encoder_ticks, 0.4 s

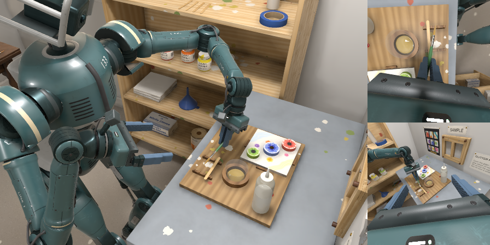R joints 38 23 -7 139 -113 90 5, 397 -78 1171, 51 77 -38, 84 -54 3, 110. L joints 78 55 -84 101 -83 80 -62, 446 215 931, -8 -27 -96, -96 28 0, 8. Torso joints 411. Base. Camera 753 -504 1726, -40 62 -67, 85 52 -3
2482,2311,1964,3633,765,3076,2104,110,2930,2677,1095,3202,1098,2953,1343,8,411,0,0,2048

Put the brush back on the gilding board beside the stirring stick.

2487,2311,1963,3631,767,3079,2107,110,2776,2761,1102,3313,1163,2660,1435,0,409,0,0,2048
